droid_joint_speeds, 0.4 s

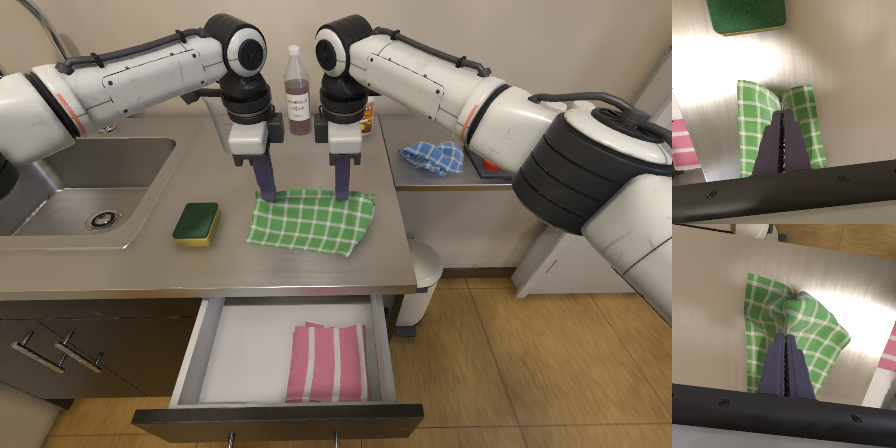R joints 88 -3 -79 42 77 -92 -48, 612 -11 987, 10 0 -100, -99 -3 -10, 2. L joints 92 18 -88 62 86 -89 -45, 607 129 989, 10 1 -100, 99 3 10, 3. Torso joints 400. Base. Head 0 46. Camera 151 0 1370, 70 0 -72, 0 -100 0

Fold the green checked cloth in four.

[0.16, -0.03, 0.06, -0.02, -0.03, -0.05, 0.04, 0.98, 0.20, 0.02, -0.03, 0.00, 0.06, 0.01, -0.06, 0.97, -0.005, 0.000, 0.000, 0.000, 0.00, 0.00]
